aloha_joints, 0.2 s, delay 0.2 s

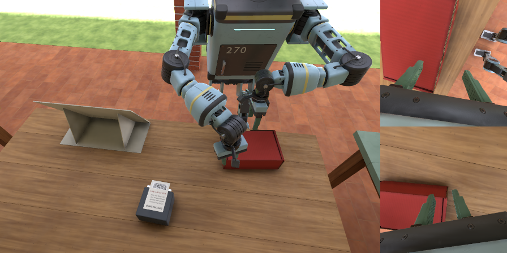R joints 105 18 -102 62 99 -75 27, 596 -121 143, 0 10 -99, 27 -96 -10, 34. L joints 103 17 -101 113 73 -81 9, 388 16 135, 17 -1 -99, -99 0 -17, 80. Torso joints 481. Base. Camera 990 -275 867, -62 0 -79, 1 100 0
[1.795, 0.295, -1.769, 1.969, 1.266, -1.409, 0.151, 0.73, 1.826, 0.322, -1.773, 1.090, 1.728, -1.304, 0.466, 0.31, 0.481, 0.000, 0.000, 0.000]

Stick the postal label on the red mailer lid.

[1.794, 0.295, -1.769, 1.968, 1.265, -1.408, 0.151, 0.73, 1.864, 0.441, -1.808, 1.203, 1.587, -1.282, 0.246, 0.31, 0.481, 0.000, 0.000, 0.000]
